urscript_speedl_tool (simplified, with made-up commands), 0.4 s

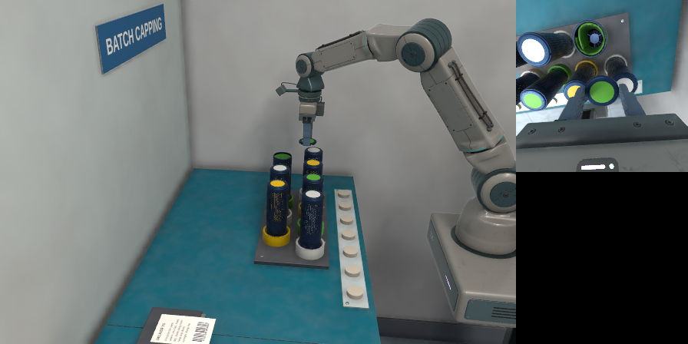R 154 510 1313, 1 100 0, 20 0 98, 53. Base. Camera 756, 0 43 90, 100 0 0

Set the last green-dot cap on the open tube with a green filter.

speedl(in_tool([0.143, -0.028, 0.028, 0.00, 0.00, 0.00]), a=5)
rq_move(146)
set_base([0.000, 0.000, 0.000])
